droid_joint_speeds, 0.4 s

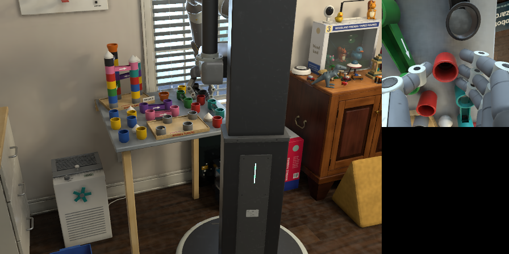R joints -30 75 -25 77 30 43 63, 659 153 769, 0 0 -100, 7 -100 0, 45, tips 0 -35 176, 30 33 178, 0 33 178, -30 33 178. Torso joints 893. Base. Camera -1356 247 1526, 91 -2 -42, -2 -100 -1

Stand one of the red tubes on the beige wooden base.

[-0.04, -0.13, -0.01, 0.13, -0.01, 0.00, -0.01, 0.82, 0.000, 0.034, -0.010, 0.000, -0.016, -0.003, 0.000, -0.019, -0.005, 0.000, -0.016, -0.003, 0.000, 0.000, 0.000, 0.000]
